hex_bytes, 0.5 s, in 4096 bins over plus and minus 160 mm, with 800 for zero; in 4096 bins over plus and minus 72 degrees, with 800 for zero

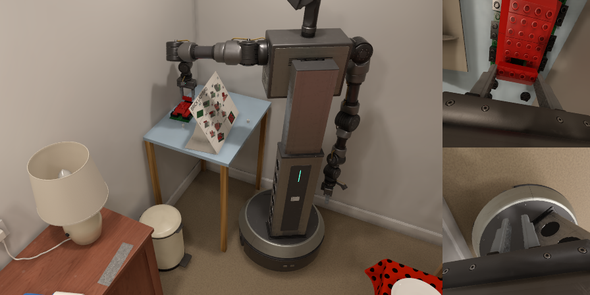R 629 1591 1443, 1 99 -16, -38 -14 -91, 20. L -207 1148 1893, 0 100 0, -93 0 38, 62. Base. Camera 2042, 0 63 77, 100 0 0

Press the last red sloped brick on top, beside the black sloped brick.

800800800800800800D2782580F8047FE7FB7FC873800800800
